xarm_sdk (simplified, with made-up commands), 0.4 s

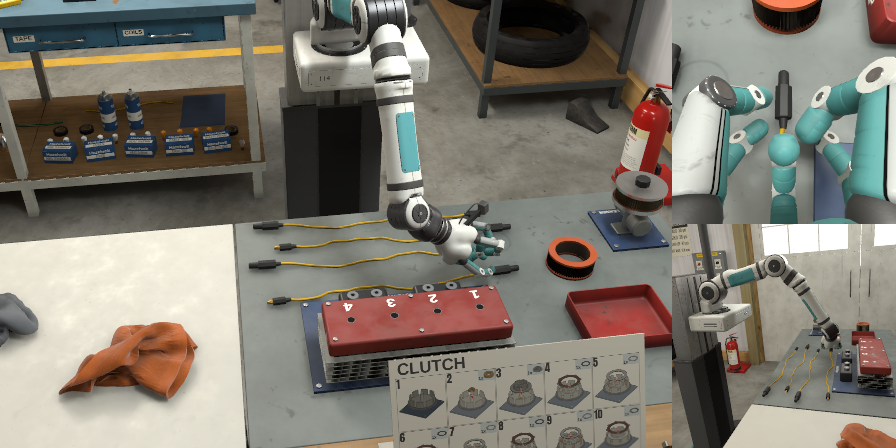R 631 256 49, -5 77 -63, 62 -47 -62, 34, tips 0 -31 146, 26 -8 108, 14 19 146, 12 -17 93, -23 -7 146. Base. Camera 1893 -266 1164, -79 11 -61, 14 99 0
arm.set_servo_cartesian([630.5, 256.2, 48.7, -135.4, -27.1, 28.6])
arm.set_gripper_position(184)
arm.move_thumb(0.0, -30.5, 146.4)
arm.move_index(25.7, -8.1, 108.5)
arm.move_middle(14.1, 19.2, 146.3)
arm.move_ring(12.2, -16.9, 92.9)
arm.move_little(-22.6, -7.3, 146.3)
base.move(0.0, 0.0, 0.0)

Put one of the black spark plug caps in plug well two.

arm.set_servo_cartesian([627.6, 278.1, 21.5, -134.7, -27.5, 27.5])
arm.set_gripper_position(185)
arm.move_thumb(0.0, -30.7, 146.4)
arm.move_index(25.7, -8.2, 108.4)
arm.move_middle(14.0, 18.8, 145.8)
arm.move_ring(12.2, -16.8, 93.0)
arm.move_little(-23.0, -7.3, 146.4)
base.move(0.0, -0.1, 0.0)
